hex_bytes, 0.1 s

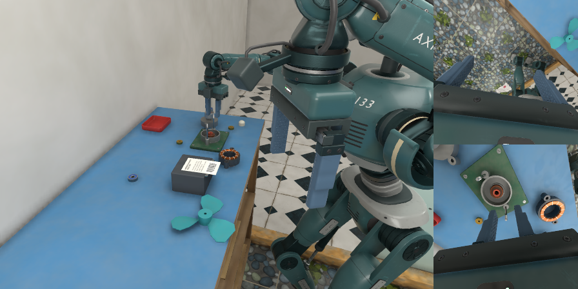R -9 494 1125, 0 100 -1, 85 -1 -53, 32. L 104 220 329, -1 100 0, -19 0 98, 110. Base. Camera 635, 1 49 87, 100 -1 0

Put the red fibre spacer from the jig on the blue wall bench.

82A7C18EA80480C857B59800800800800800800000800800800
